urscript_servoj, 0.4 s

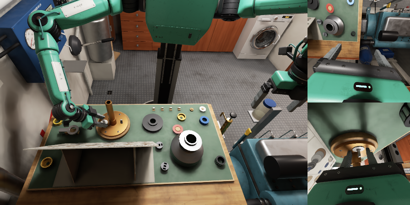R joints 75 56 -110 82 -50 66 -114, 514 -328 957, -32 56 -76, -87 -50 0, 45. L joints 123 47 -120 95 -69 83 -139, 610 300 1293, 0 0 -100, 0 100 0, 107. Torso joints 835. Base. Camera 980 -78 1685, -65 0 -76, -7 100 6
servoj([1.3030, 0.9830, -1.9219, 1.4272, -0.8698, 1.1474, -1.9959]) # right
rq_move(151) # right
servoj([2.1392, 0.8187, -2.0989, 1.6650, -1.2028, 1.4500, -2.4183]) # left
rq_move(7) # left
set_torso([0.835])
set_base([0.000, 0.000, 0.0000])

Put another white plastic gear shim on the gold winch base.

servoj([1.4050, 1.0542, -1.9453, 1.4576, -0.8923, 1.2353, -2.0014]) # right
servoj([2.0913, 0.8436, -2.1391, 1.7736, -1.1757, 1.4232, -2.2525]) # left
rq_move(135) # left
set_base([0.000, 0.000, 0.0002])
